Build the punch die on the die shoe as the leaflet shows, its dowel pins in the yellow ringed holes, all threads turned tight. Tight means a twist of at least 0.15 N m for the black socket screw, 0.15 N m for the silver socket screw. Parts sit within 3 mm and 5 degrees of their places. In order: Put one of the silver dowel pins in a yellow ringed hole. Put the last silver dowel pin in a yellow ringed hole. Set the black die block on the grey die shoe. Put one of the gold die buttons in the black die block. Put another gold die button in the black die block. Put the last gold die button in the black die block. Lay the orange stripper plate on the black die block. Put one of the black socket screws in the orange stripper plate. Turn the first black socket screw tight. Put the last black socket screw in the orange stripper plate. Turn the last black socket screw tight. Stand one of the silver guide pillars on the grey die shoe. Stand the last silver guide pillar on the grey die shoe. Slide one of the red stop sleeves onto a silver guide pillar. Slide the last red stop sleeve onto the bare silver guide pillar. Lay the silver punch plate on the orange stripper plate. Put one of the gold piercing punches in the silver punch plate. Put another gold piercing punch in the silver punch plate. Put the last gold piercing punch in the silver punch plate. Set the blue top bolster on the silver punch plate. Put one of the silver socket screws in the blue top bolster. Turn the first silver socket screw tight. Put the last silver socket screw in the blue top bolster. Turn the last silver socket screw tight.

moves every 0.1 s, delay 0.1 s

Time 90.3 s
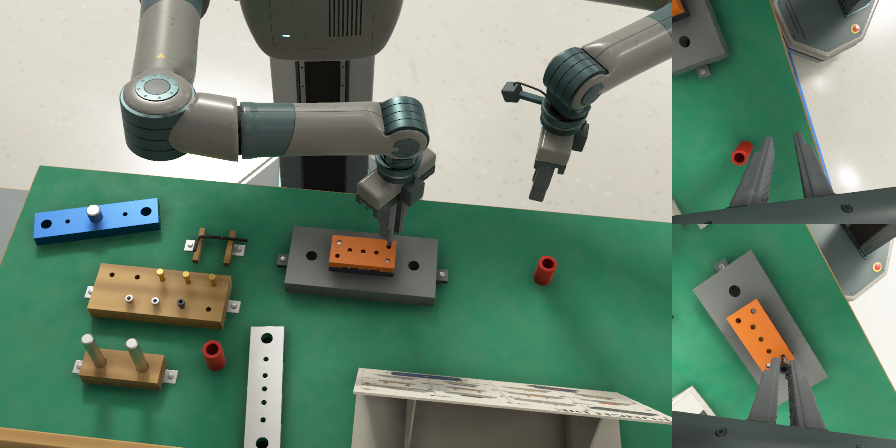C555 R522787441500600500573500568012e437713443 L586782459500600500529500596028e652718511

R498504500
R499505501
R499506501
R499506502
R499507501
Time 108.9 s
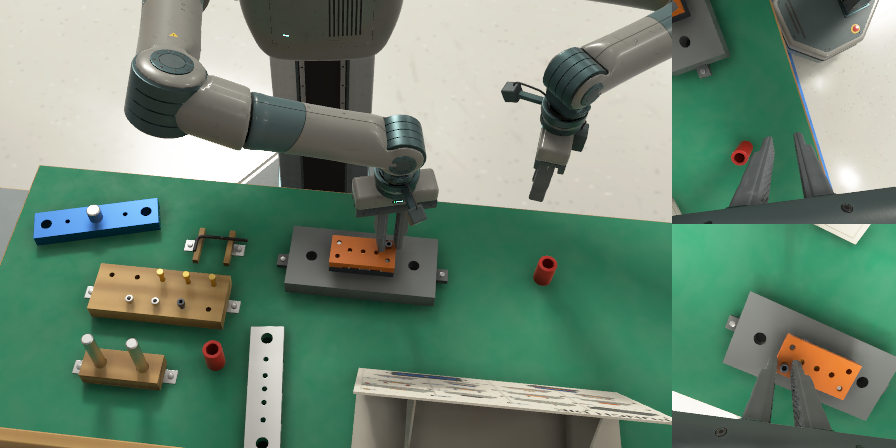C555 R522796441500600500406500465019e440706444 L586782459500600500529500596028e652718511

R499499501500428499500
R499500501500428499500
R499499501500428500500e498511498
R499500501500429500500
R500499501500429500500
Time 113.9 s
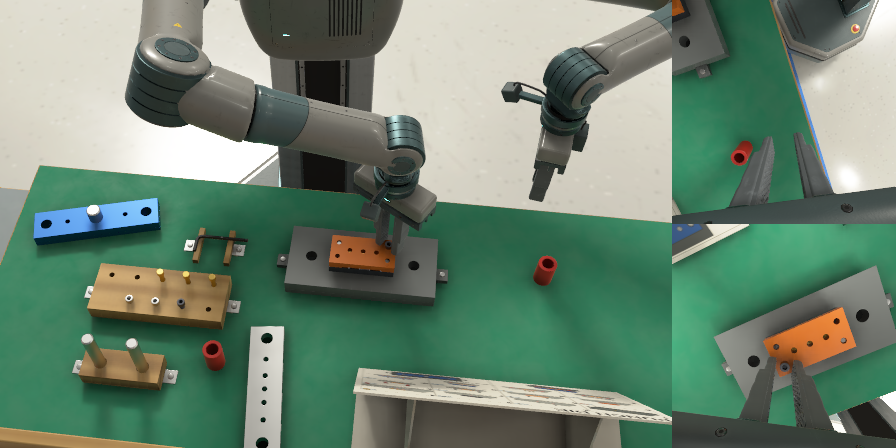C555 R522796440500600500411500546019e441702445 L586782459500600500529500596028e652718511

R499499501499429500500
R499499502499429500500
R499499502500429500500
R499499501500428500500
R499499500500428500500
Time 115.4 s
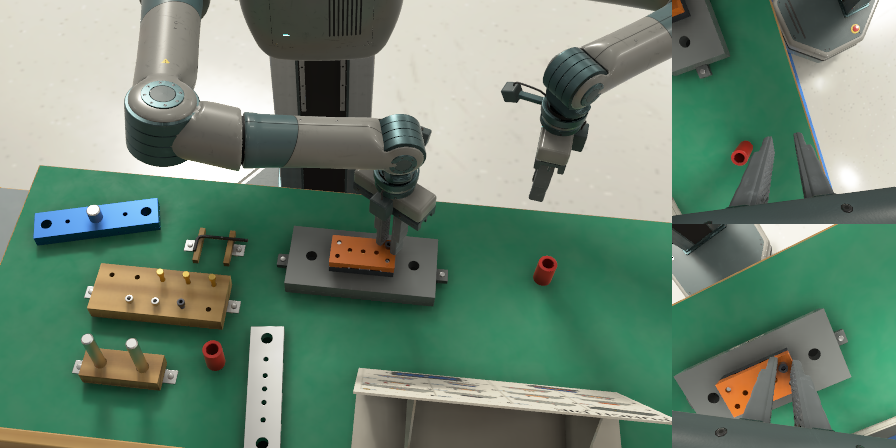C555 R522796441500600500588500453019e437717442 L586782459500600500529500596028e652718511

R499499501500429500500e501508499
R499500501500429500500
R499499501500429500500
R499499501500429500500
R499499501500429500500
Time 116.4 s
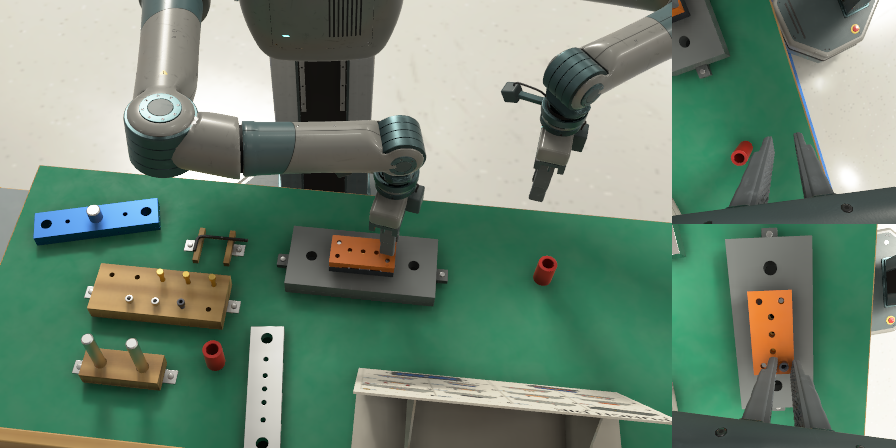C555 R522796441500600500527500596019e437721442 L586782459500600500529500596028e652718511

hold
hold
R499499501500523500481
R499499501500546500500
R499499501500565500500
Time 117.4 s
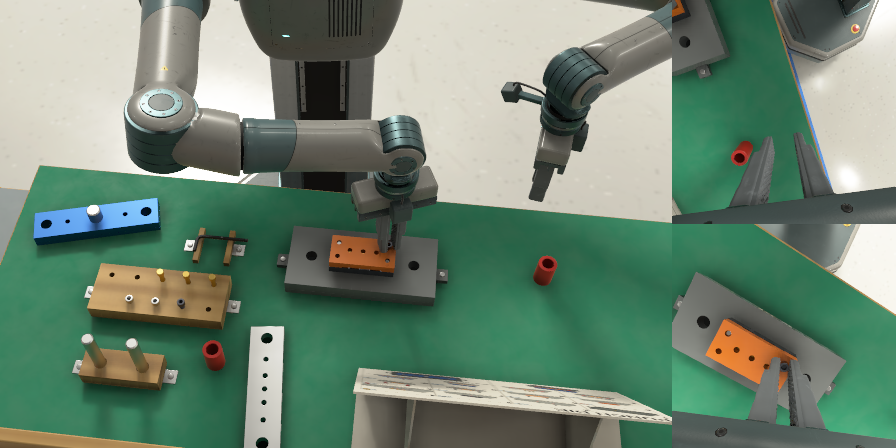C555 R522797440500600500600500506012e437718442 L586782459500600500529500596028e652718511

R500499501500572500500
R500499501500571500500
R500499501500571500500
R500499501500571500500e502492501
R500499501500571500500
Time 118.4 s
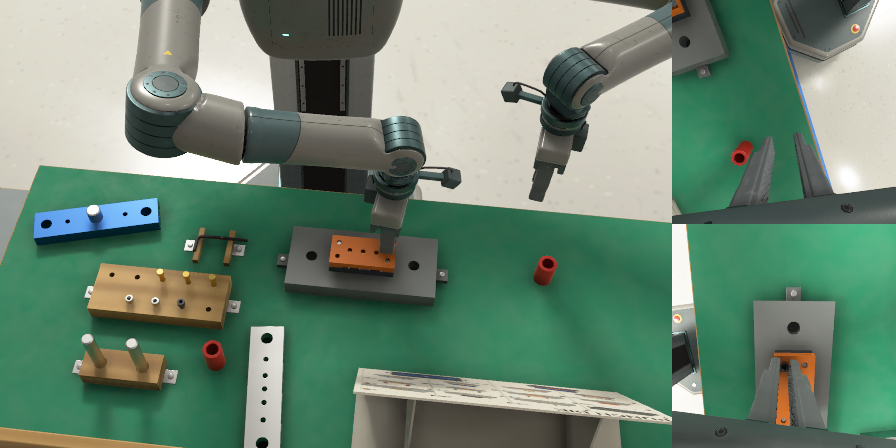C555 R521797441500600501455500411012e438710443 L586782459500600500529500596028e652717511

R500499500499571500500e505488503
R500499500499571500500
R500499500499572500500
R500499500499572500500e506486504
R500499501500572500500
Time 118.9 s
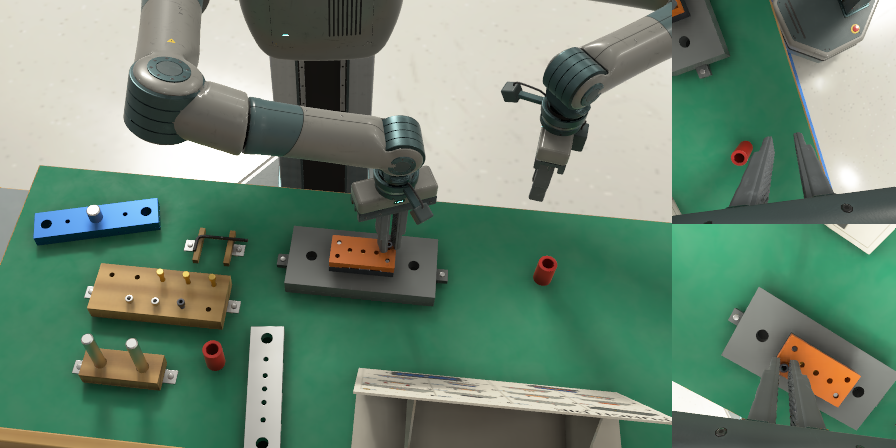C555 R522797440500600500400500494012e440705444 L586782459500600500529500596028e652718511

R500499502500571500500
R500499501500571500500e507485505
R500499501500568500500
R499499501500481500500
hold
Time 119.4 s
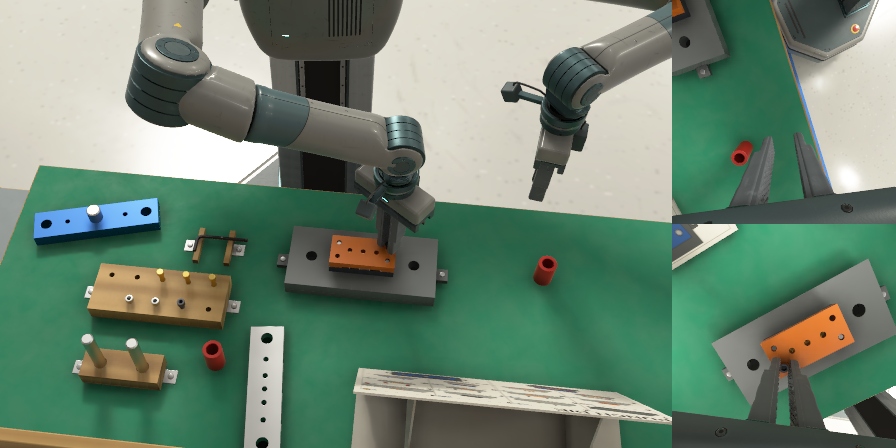C555 R522797441499600500433500574012e442699446 L586782459500600500529500596028e652718511

hold
hold
R499499500
R499499500499498500511
hold
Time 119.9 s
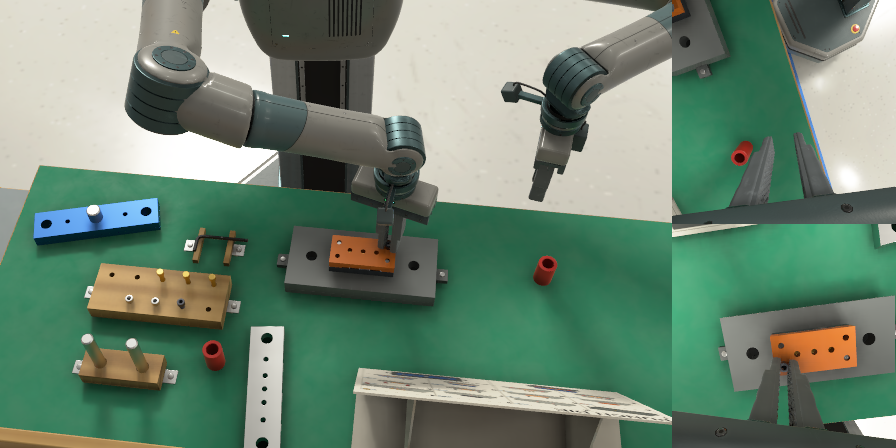C555 R522797441500600500408500538022e441702445 L586782459500600500529500596028e652718511

hold
R499499501500500500500
R499494501
R499483501500500499500
R493472500500497499500
R480465496500489499500
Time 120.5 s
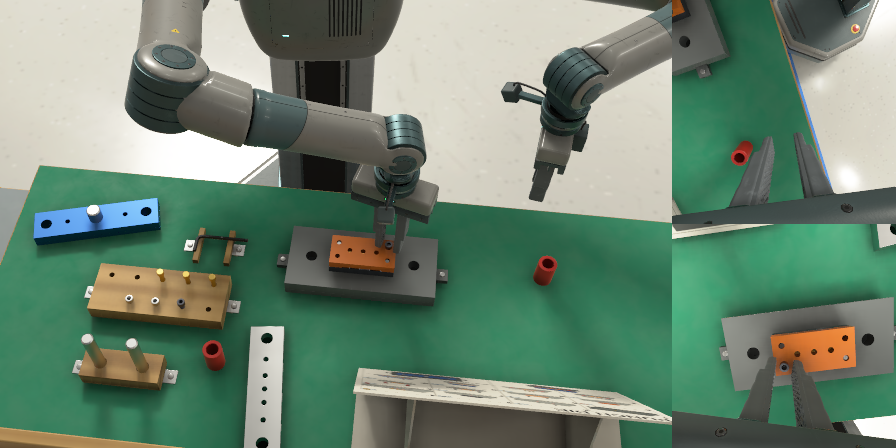C555 R521793440500600500407500537022e440700446 L586782459500600500529500596028e652718511

R465467492500482500504
R453474488500478500500
R446481486500476500500
R443487485500476500500
R441491485500476500500
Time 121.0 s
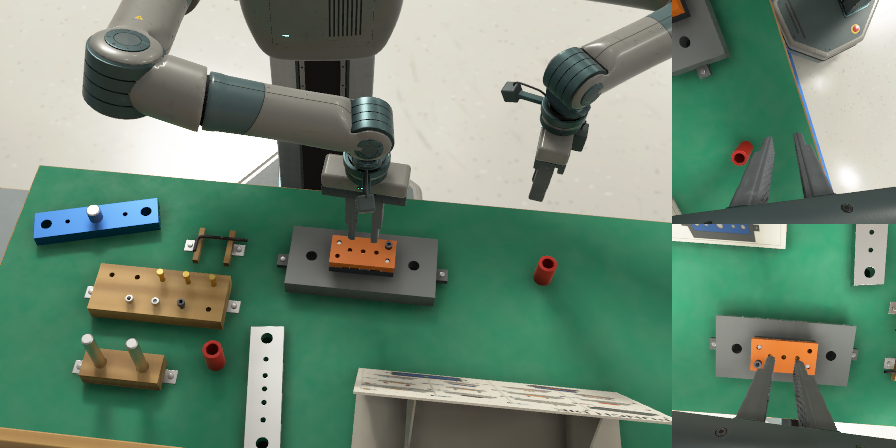C555 R506783436501600500401501512026e420696447 L585782459500600500529500596028e652718511

R441494486500476500500
R441496486500476500500
R441497485500475501500e450507512
R441499485500475501500
R441500485500475501500
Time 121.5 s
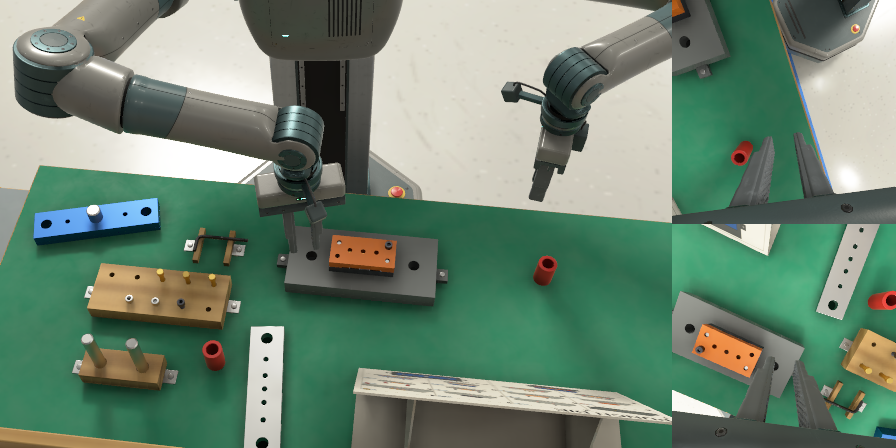C555 R481781429501600500403501476026e397700452 L586782459500600500529500596028e652718512

R441502485500476500500
R441503485500476500500
R441505485500476500500
R441507485500476501500e461513519
R442510485500476501500
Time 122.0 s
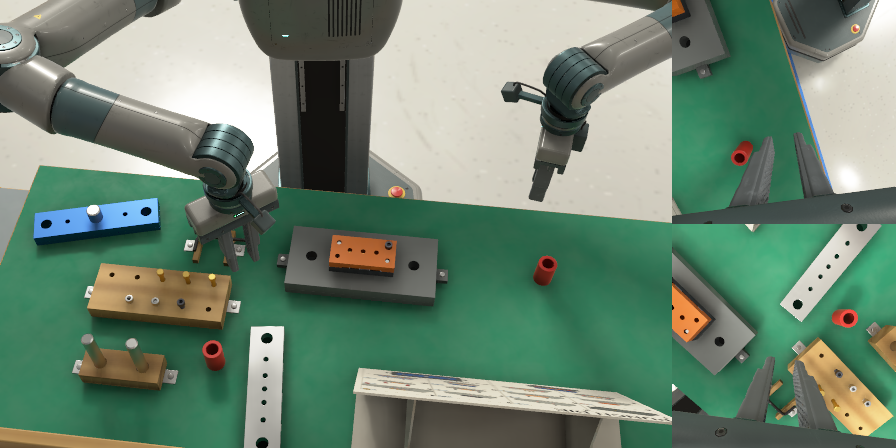C555 R454782422501600500420501441026e377706460 L585782459500600500529500596028e652718512

R443514485500476501500
R449518487500477500500
R460522490500480500500
R474520494499485500500
R487513498
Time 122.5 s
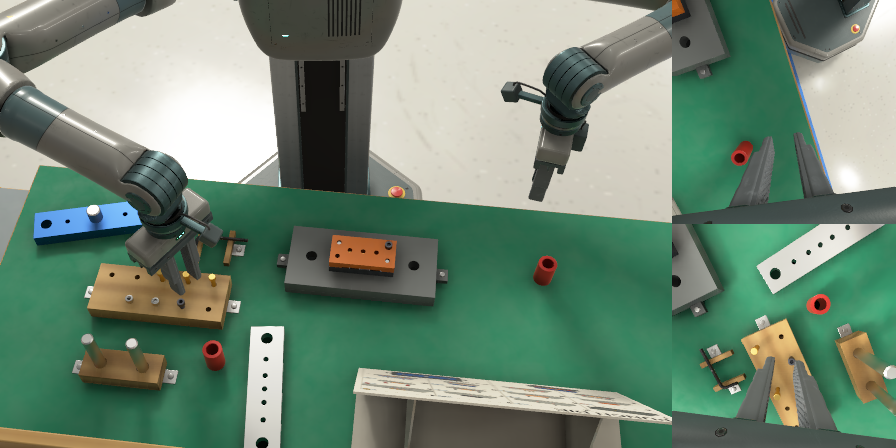C555 R434790417501600501442501419026e366713467 L585782459500600500529500596028e652718512

hold
hold
hold
hold
R500515501500503501500
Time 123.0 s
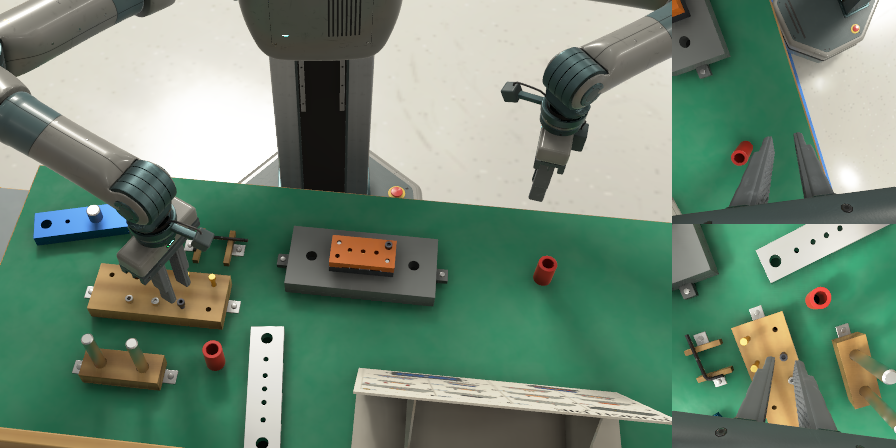C555 R433792417501600500444500417026e365714467 L585782459500600500529500596028e652718512

R500530501500506501500
R500536502e504515494
R500528501
R500515501
hold
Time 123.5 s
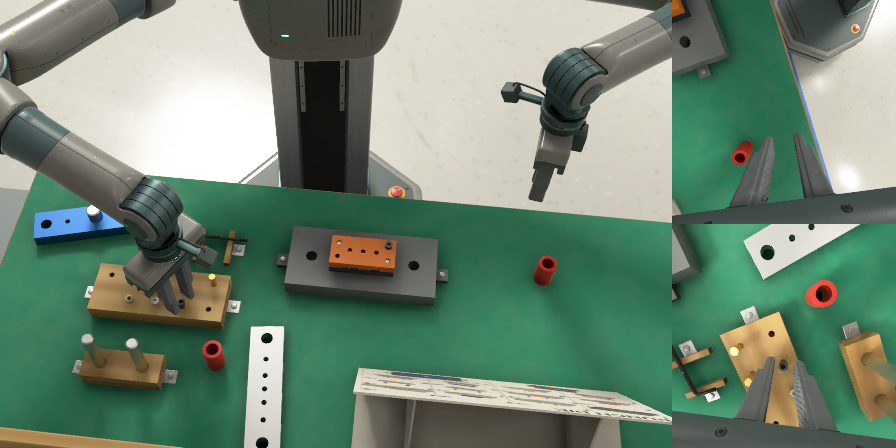C555 R433803417500600500440500420026e366718466 L585782459500600500529500596028e652718512

hold
R500499501500500500474
hold
hold
hold
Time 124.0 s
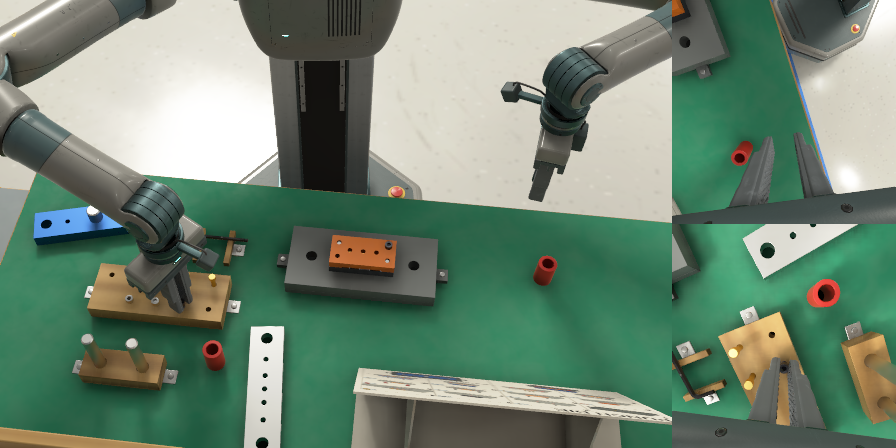C555 R434803417500600500440500420011e366719465 L585782459500600500529500596028e652718512

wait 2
R499489501
R499477501
R499464501
R501458502500499500500
R507456503500494500500
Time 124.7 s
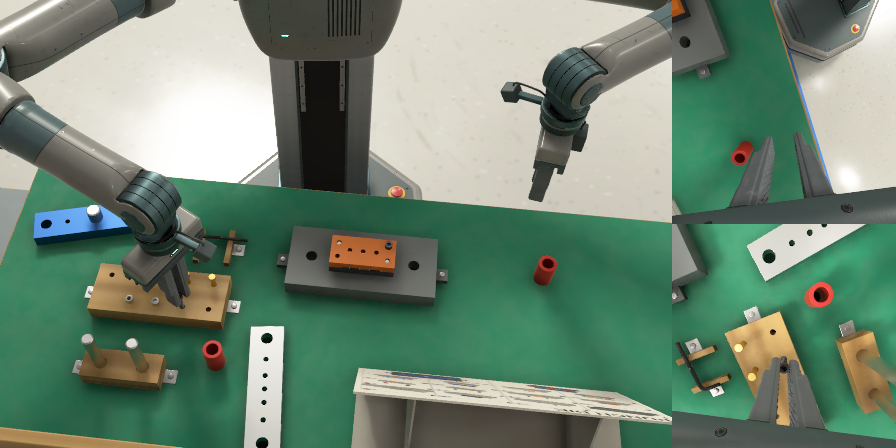C555 R434792417500600500440500420011e365714467 L585782459500600500529500596028e652718512

R515457506500487500500
R525463509500482500500e517480492
R535470512500479500500e524482487
R541478514500478500500e528485484
R545483515500477500500
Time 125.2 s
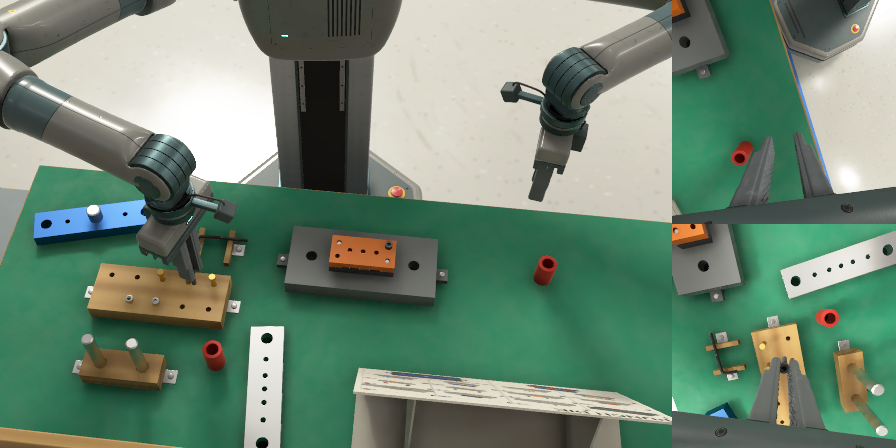C555 R444779420500600500461500408011e372706464 L585782459500600500529500596028e652718512

R546487515500477500500
R547490515500477500500
R547493516501477500500
R547495516501477499500
R547496516500477499500e537498483
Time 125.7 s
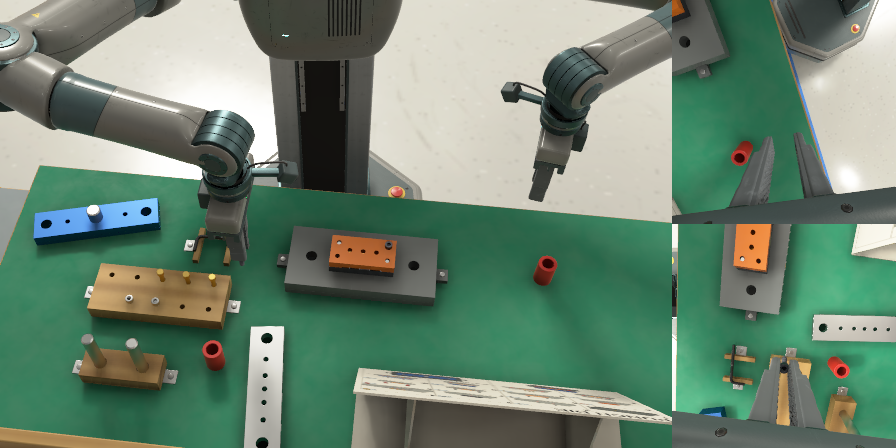C555 R465775426499600500494500400011e386703456 L586782459500600500529500596028e652718512

R547498516500477499500e538497484
R547500516500477499500e540497485
R547502516500477500500e541501485
R546505515500477499500e542506485
R545509515500477499500e541508486
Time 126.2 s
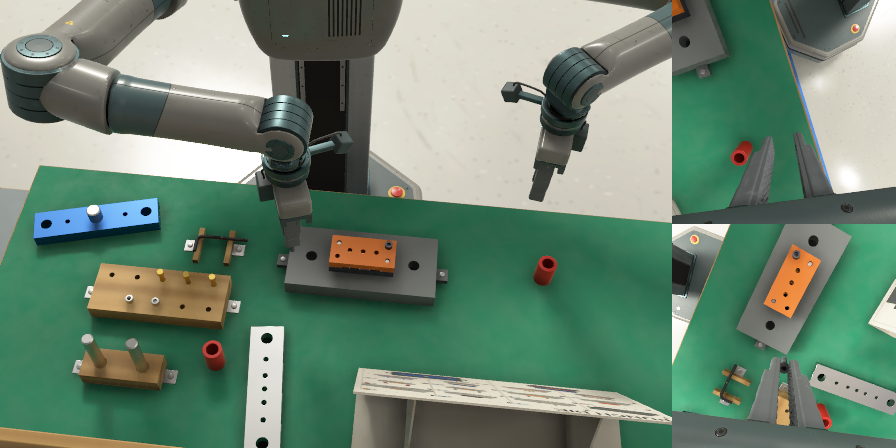C555 R485776432499600500528500404011e402703449 L586782459500600500529500596028e652718512

R542516514500478499500
R537522513500479499500
R526525509500484499500
R514524506500489500500
R504516503
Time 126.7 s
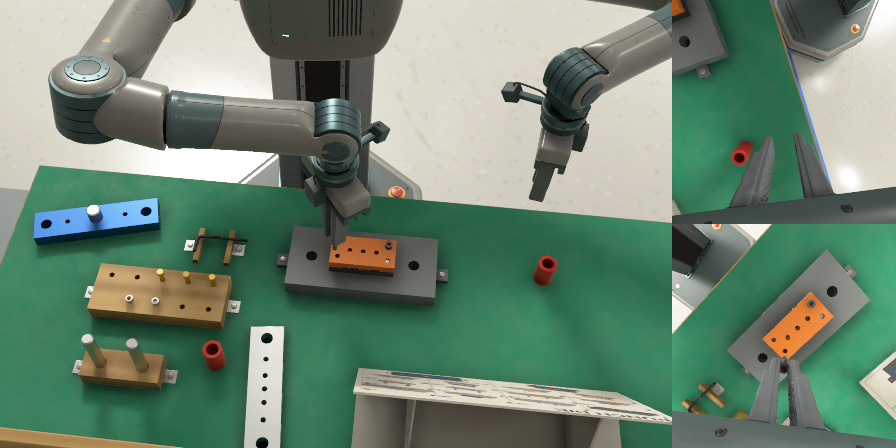C555 R499785436499600500554501416011e415708445 L586782459500600500529500596028e652718511

R500508502
hold
hold
hold
R499500501
R499502501
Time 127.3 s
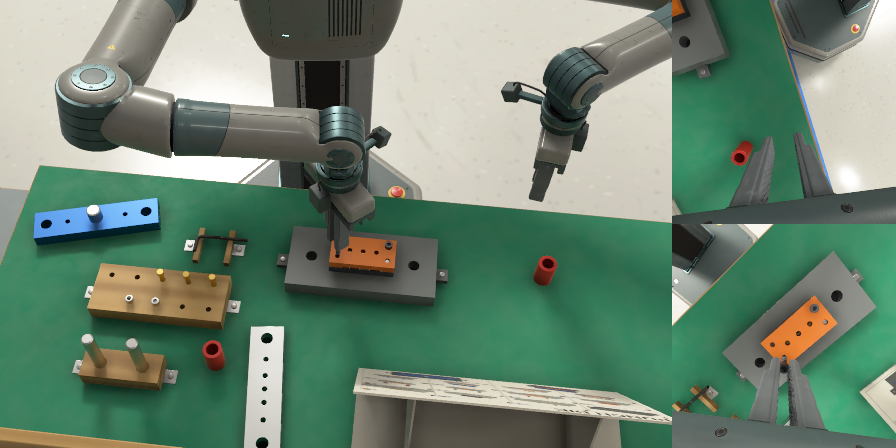C555 R500787436499600500554501416011e416710445 L586782459500600500529500596028e652718512

R499504501
R499506501
R499506501
R499506501
R499506501
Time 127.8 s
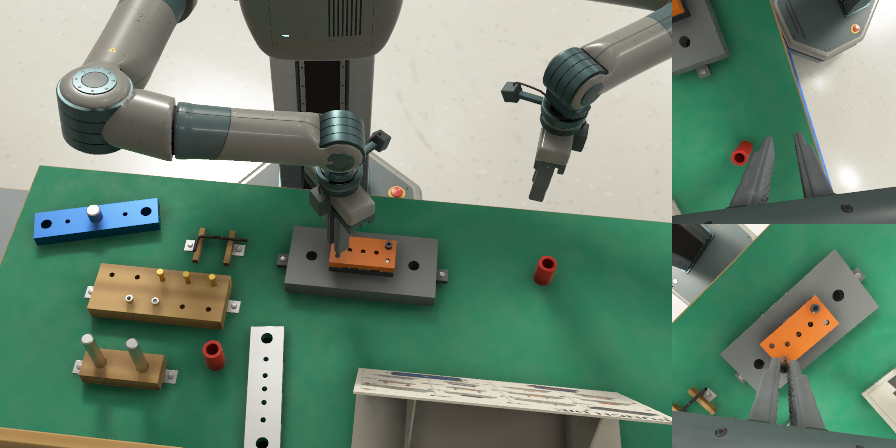C555 R500789436499600500554500416011e416711444 L586782459500600500529500596028e652718512

R499507501
R499507501
R499507501
R499506501
R499506501
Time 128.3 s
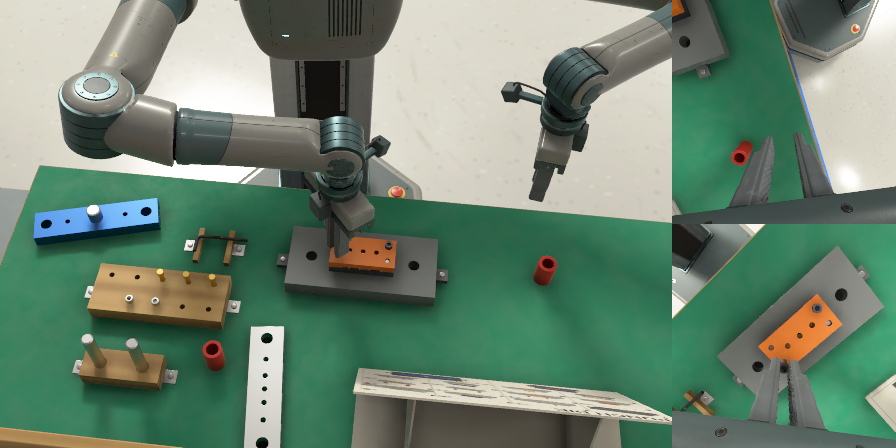C555 R500792436499600500554501416011e416713444 L586782459500600500529500596028e652718512

R499506501499500499500
R499506501
R499506501
R499507501
R499506501
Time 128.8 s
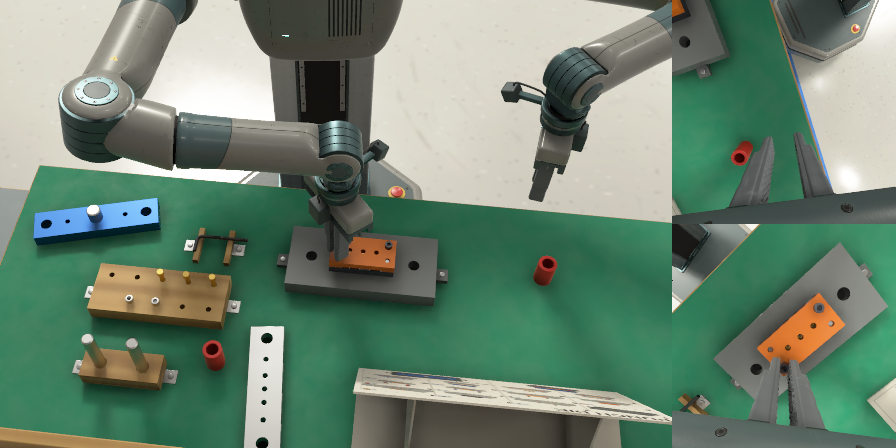C555 R499795436500600500554500416011e415715444 L586782459500600500529500596028e652718512

hold
R500500501500500500500
hold
hold
R499500501500522500500
R499499501500545500500e501494501
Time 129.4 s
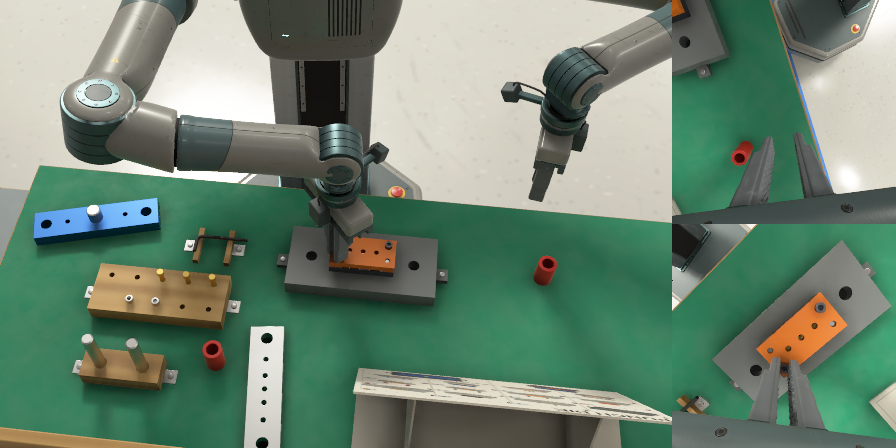C555 R499796436500600500550500414011e416716443 L586782459500600500529500596028e652718512

R499499501500562500500
R499499501500567500500
R499499501500568500500
R500499501500568500500
R500499501500568500500e502491501
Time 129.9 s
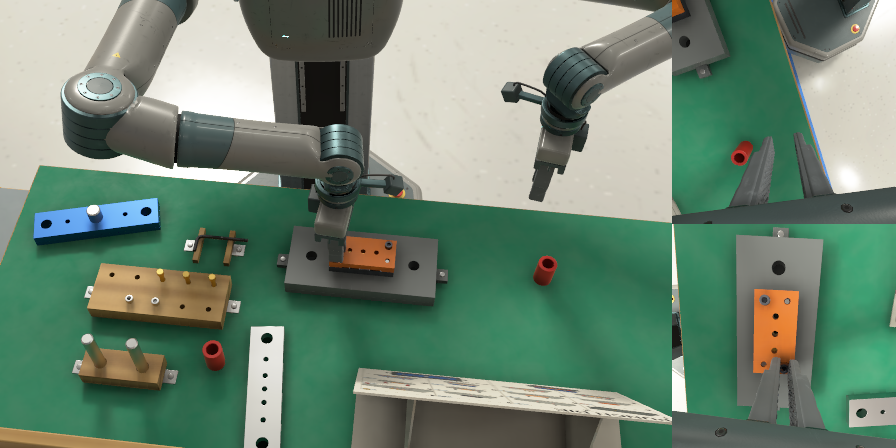C555 R499796436500600500459500409011e416712444 L586782459500600500529500596028e652718512

R500499501499568500500
R500499501499569500500
R500499501499569500500
R500499501500569500500
R500499501500568500500
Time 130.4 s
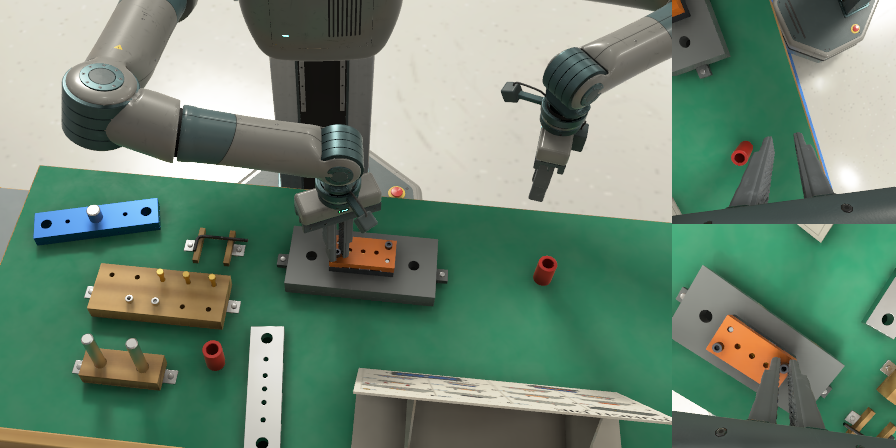C555 R499796436500600500401500485011e417709445 L586782459500600500529500596028e652718512

R500499501500568500500e504489502
R500499501499568500500
R500499501499569500500
R500499501499561500500
R500499501500525500500
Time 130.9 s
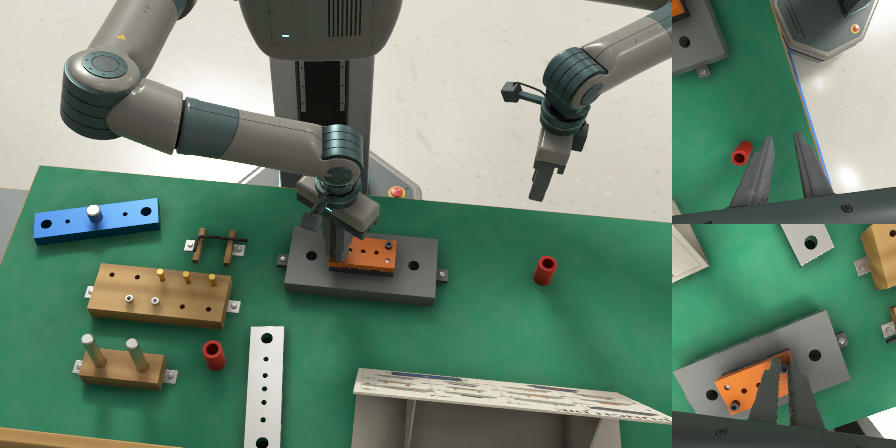C555 R499796436500600500438500579011e419704446 L586782459500600500529500596028e652718512

R500498501500483500510
R500497501500452500508
R500497501500438499500e496509498
R499497501500435499500
R498498501500434500500
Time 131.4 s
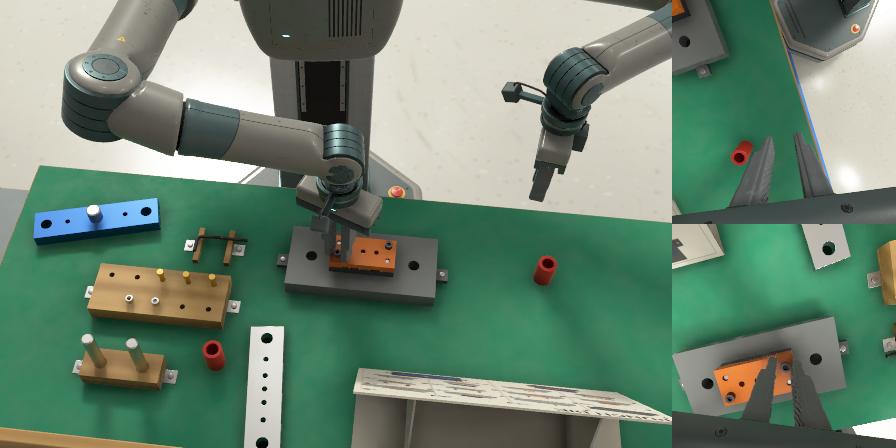C555 R500796436500600500405500530019e418706445 L586782459500600500529500596028e652718512

R498498501500435500500
R499499501500435500500
R499499501500435500500
R499499501500435500500
R499499501500435500500e500510498
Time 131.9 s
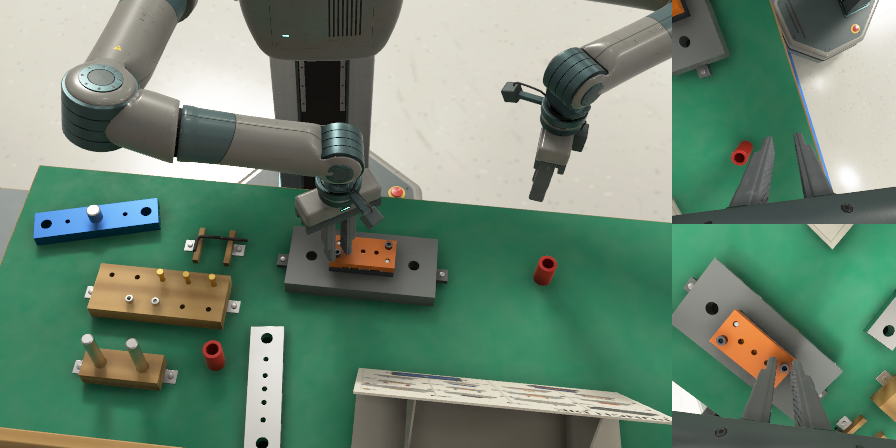C555 R500795436500600500420500440019e417711444 L586782459500600500529500596028e652718512

R499499501500438500500
R499499501500456500500
R499500501500480500481
R499500501500513500500
R499500501500540499500e502494501
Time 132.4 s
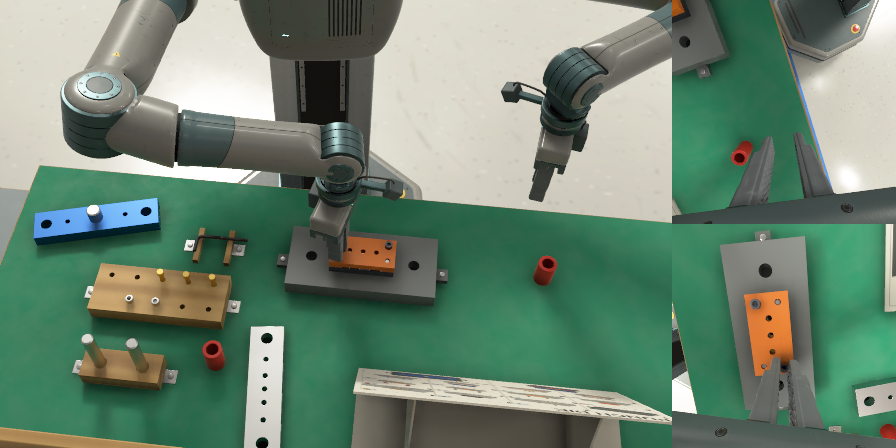C555 R499795436499600500461500408011e416713444 L586782459500600500529500596028e652718512

R499500501500557500500
R499500501500563500500
R499500501500565500500
R499500501500565500500
R499500501500565500500
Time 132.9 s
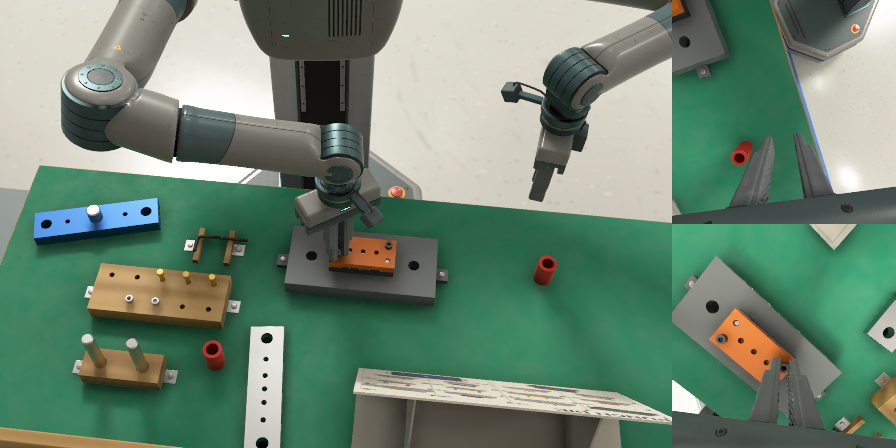C555 R499795436500600500404500472011e417709444 L586782459500600500529500596028e652718512

R499500502500565500500e503489502
R500500502500565500500
R500500502500566500500
R500500502500566500500
R500500501500558500500
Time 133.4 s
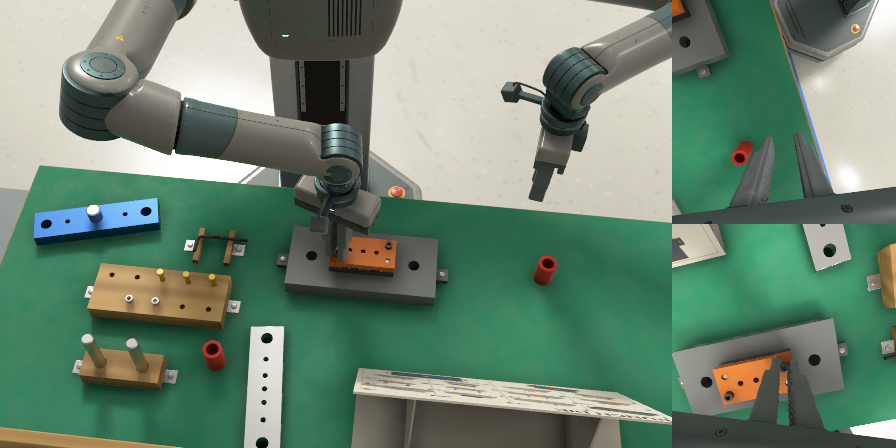C555 R499796436500600500422500563011e418704445 L585782459500600500529500596028e652718511

R500499501500520500500
R500499501500478500510
R500499501500445500508
R499500501500432500500e498512497
R499499501500429500500
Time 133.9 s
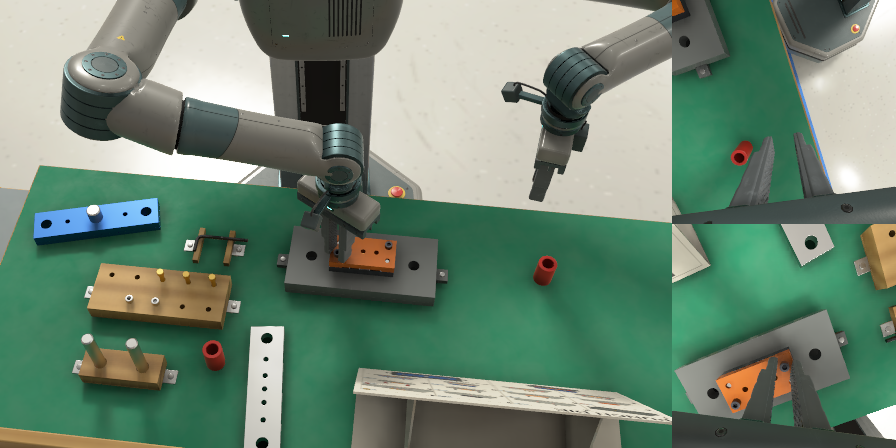C555 R500796436500600500406499533019e418706445 L586782459500600500529500596028e652718512

R499499501500429500500
R499499501500429499500
R499499501500429499500
R499499501500429499500e499511498
R499499501500428500500
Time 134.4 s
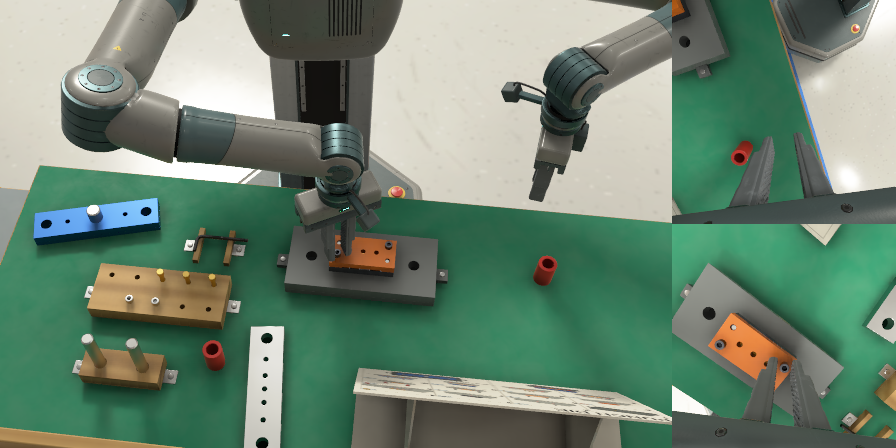C555 R500796436500600500417500444019e417711444 L586782459500600500529500596028e652718512

R499499501500428500500
R499499501500428500500
R499500501500429500500e498508499
R499500501500429500500
R499499501500429499500
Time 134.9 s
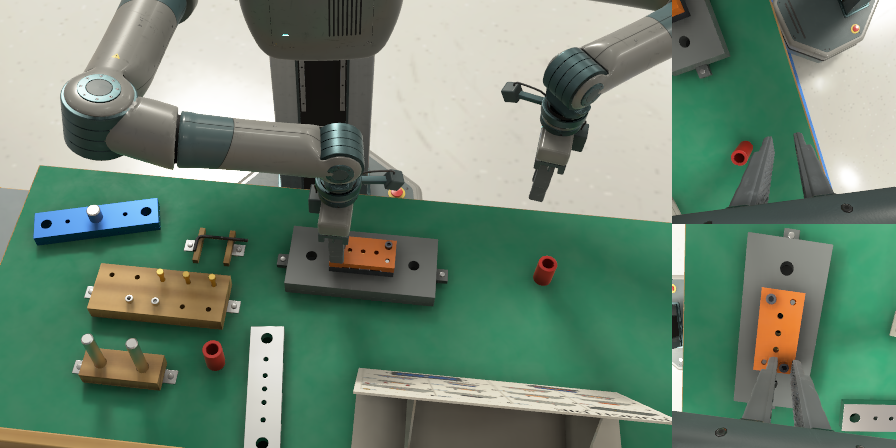C555 R499796436500600500518500402019e416714444 L586782459500600500529500596028e652718512

R499499501500429500500
R499499501500429500500
R499500501500428500500e501507499
R500499501500428500500
R499499501500428500500
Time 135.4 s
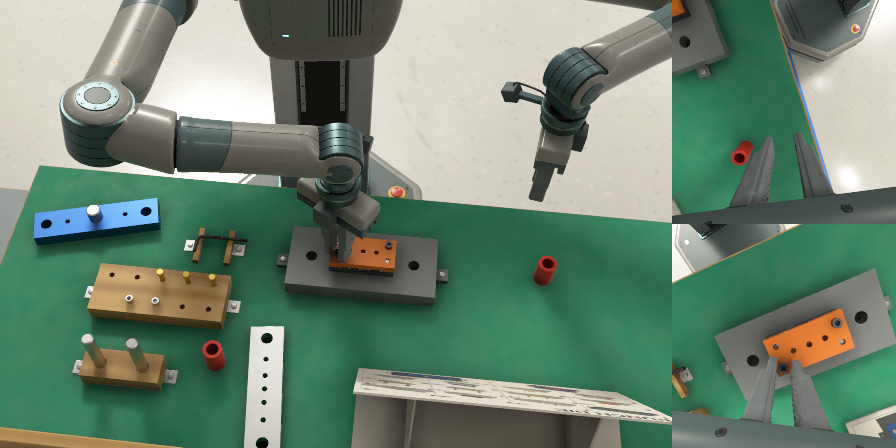C555 R499796436500600500590500456019e415717443 L586782459500600500529500596028e652718512

R499499501500429500500
R499499501500429500500
R499499501500429500500e501507499
R499499501500429500500
R499499501500429500500
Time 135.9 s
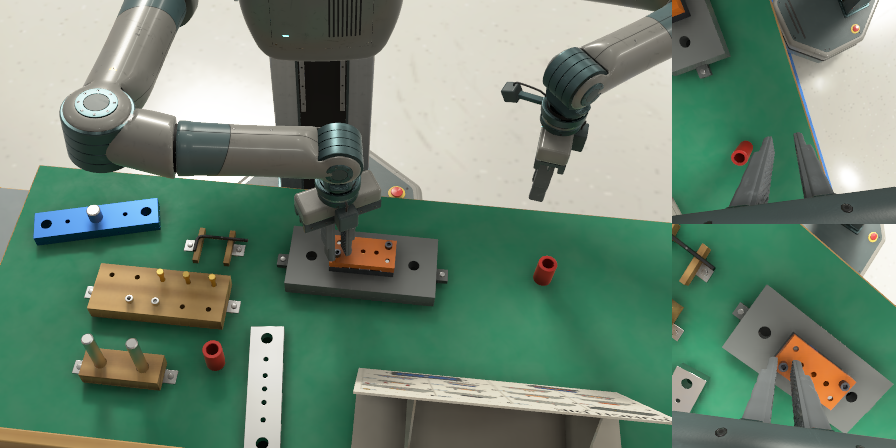C555 R500795436500600500583500556019e415720443 L586782459500600500529500596028e652718512

R499500501500432500500e502505499
R499500501500451500500
R499499501
hold
hold
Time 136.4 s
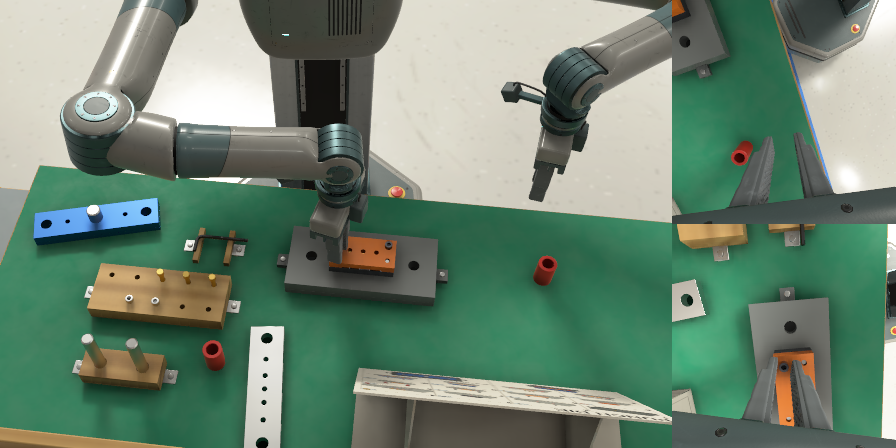C555 R499796436500600500534500594019e415721443 L586782459500600500529500596028e652717512

hold
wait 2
R499500501500523500482
R499500501500546500500
R499500501500564500500e500495501
R499499501499570500500
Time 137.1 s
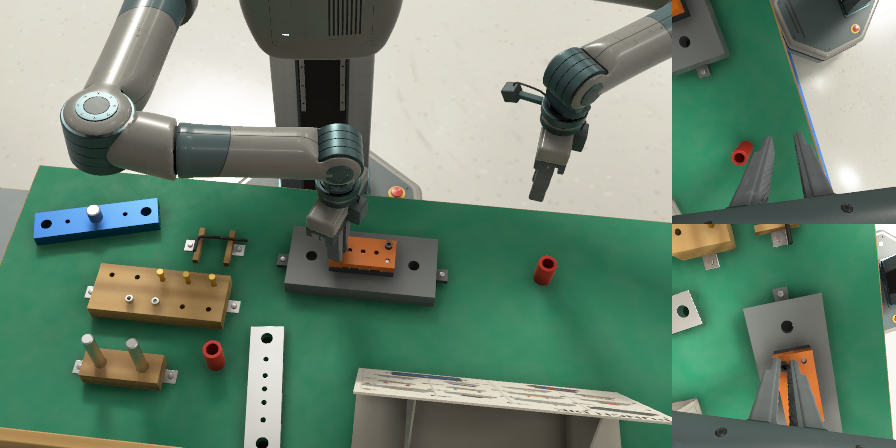C555 R499796436500600500561500580011e415720443 L586782459500600500529500596028e652717512

R499499501500571500500
R499499501500571500500
R499499502500571500500
R499499502500572500500
R499499502500572500500
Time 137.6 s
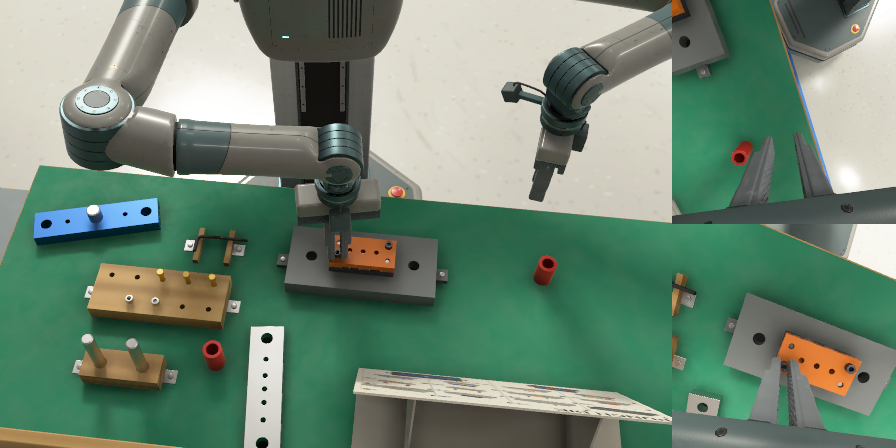C555 R499796436500600500599500488011e415718443 L586782459500600500529500596028e652718512

R499499501500571500500e503494500
R500499501500571500500
R500499501500571500500
R500499501499572500500e501491501
R500499501499572500500
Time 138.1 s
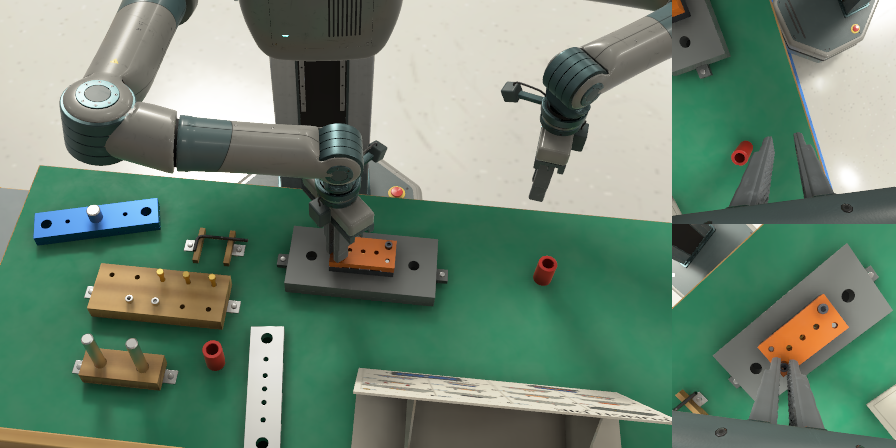C555 R499796436499600500530500405011e416715444 L585782459500600500529500596028e652718512

R500499501499572500500
R500499501499571500500
R500499501499571499500
R500499501499571499500e502492501
R500499501499571499500
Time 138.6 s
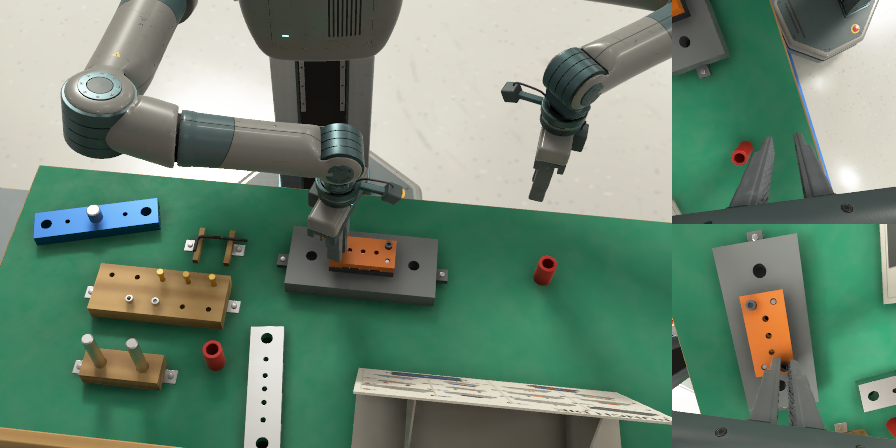C555 R499796436499600500432500426011e416712444 L585782459500600500529500596028e652718512

R500499501500571500500
R500499501500572500500e502489502
R499499501500572500500
R499499501499572500500
R499499501499571500500
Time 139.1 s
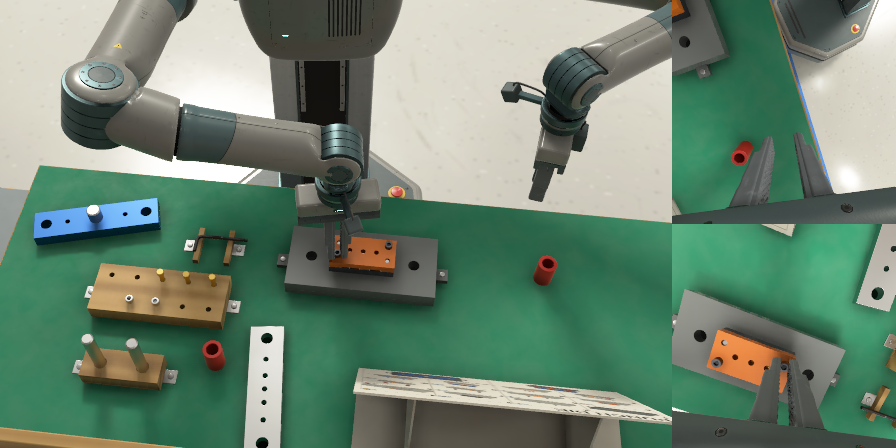C555 R499796436500600500402500522011e418707445 L586782459500600500529500596028e652718512

R499499501500571500500
R499499501500564500500
R499499501500525500500
R499499501500480500510e501503499
R499499501500446500509
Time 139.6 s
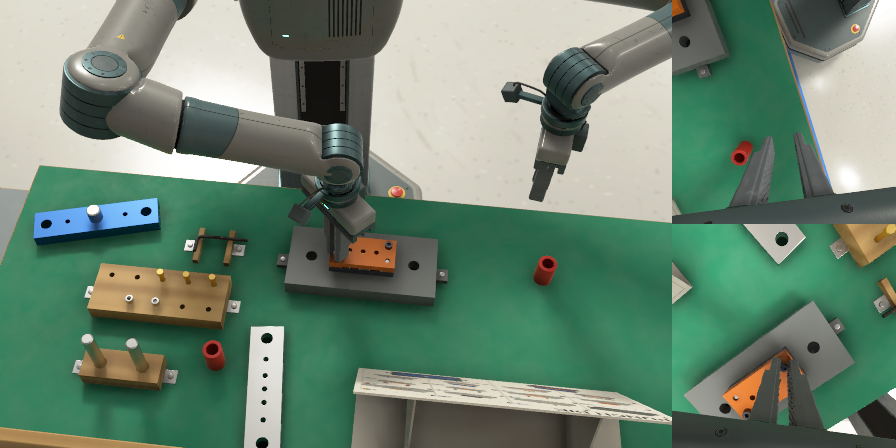C555 R499796436500600500437500578011e418705445 L586782459500600500529500596028e652718512

R499499501500433500500
R499500501500430500500
R499500501500429500500
R499499500500429500500e498511498
R499499500500428500500
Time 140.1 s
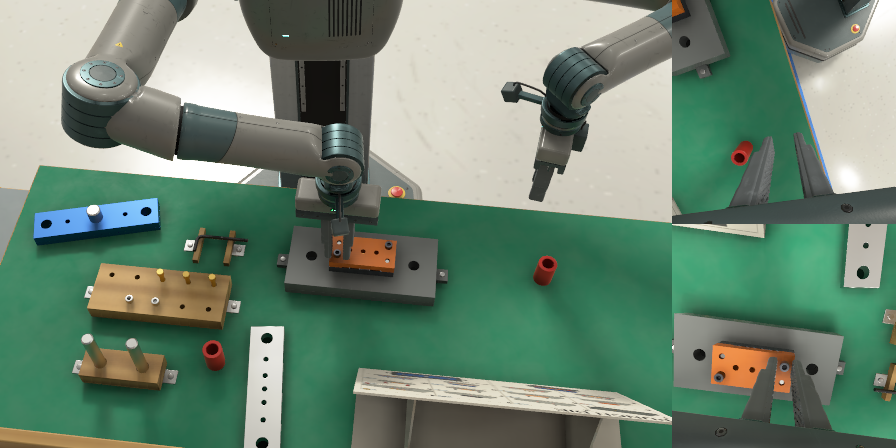C555 R499796436499600500402499482020e417709444 L586782459500600500529500596028e652718512

R499499501500428499500
R499499501500428500500
R499499501500429500500e497507499
R499499501500429500500
R499500501500429500500
